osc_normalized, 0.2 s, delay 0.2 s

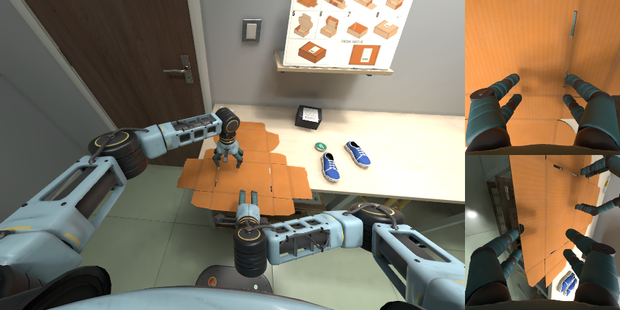R 345 -23 59, 70 0 -71, 71 0 70, 70, tips 19 -43 131, 19 43 131, -19 43 131, -19 -43 131. L 543 62 36, 0 0 -100, 0 100 0, 70, tips 19 43 131, 19 -43 131, -19 -43 131, -19 43 131. Base. Camera 131 7 574, 64 6 -76, 9 -100 0

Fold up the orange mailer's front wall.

[0.027, 0.031, -0.151, -0.011, -0.014, -0.015, -0.26, 0.000, 0.000, 0.000, 0.000, 0.000, 0.000, 0.000, 0.000, 0.000, 0.000, 0.000, 0.000, 0.019, -0.015, -0.094, -0.001, -0.013, -0.014, -0.25, 0.000, 0.000, 0.000, 0.000, 0.000, 0.000, 0.000, 0.000, 0.000, 0.000, 0.000, 0.000, 0.000, 0.000, 0.000]
